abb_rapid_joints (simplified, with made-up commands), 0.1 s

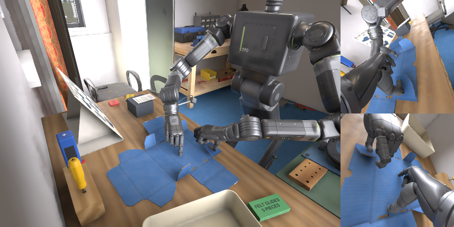R joints 47 17 -61 73 62 -54 -25, 504 9 13, 2 1 -100, 41 91 2, 71, tips 13 -13 121, 16 101 125, 6 44 74, -10 40 66, -21 39 60. L joints 24 40 -47 99 78 -39 -42, 419 80 26, 14 -31 -94, -39 86 -34, 28, tips 16 -18 107, 16 -78 108, 6 -43 74, -10 -41 66, -21 -39 60. Torso joints 371. Base. Camera 896 516 553, -49 -70 -51, -82 57 0
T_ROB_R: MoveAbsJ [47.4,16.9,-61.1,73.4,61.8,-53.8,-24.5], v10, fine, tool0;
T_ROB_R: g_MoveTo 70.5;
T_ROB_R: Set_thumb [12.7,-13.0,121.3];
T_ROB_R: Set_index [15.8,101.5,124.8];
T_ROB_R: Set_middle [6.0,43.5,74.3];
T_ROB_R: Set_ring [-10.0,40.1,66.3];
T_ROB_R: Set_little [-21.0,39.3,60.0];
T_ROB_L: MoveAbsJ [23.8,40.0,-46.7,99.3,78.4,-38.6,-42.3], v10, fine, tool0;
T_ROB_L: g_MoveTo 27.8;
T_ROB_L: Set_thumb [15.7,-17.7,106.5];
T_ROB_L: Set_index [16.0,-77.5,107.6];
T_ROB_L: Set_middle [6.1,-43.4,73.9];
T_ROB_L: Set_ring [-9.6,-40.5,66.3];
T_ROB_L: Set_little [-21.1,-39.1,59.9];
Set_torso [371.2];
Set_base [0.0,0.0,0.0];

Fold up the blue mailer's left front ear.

T_ROB_R: MoveAbsJ [46.6,16.6,-61.8,72.2,61.5,-53.4,-24.8], v150, fine, tool0;
T_ROB_R: g_MoveTo 55.7;
T_ROB_R: Set_thumb [19.5,-8.1,122.3];
T_ROB_R: Set_index [17.4,91.1,127.2];
T_ROB_R: Set_middle [6.0,43.5,73.7];
T_ROB_R: Set_ring [-10.1,40.1,66.8];
T_ROB_R: Set_little [-20.7,39.3,60.1];
T_ROB_L: MoveAbsJ [24.2,40.7,-46.3,101.1,77.5,-39.2,-40.2], v80, fine, tool0;
T_ROB_L: g_MoveTo 28.8;
T_ROB_L: Set_thumb [15.7,-15.7,106.5];
T_ROB_L: Set_index [15.6,-77.6,107.5];
T_ROB_L: Set_middle [6.1,-43.4,74.0];
T_ROB_L: Set_ring [-9.7,-40.6,66.4];
T_ROB_L: Set_little [-20.5,-39.1,59.5];
Set_base [-0.2,0.2,0.0];
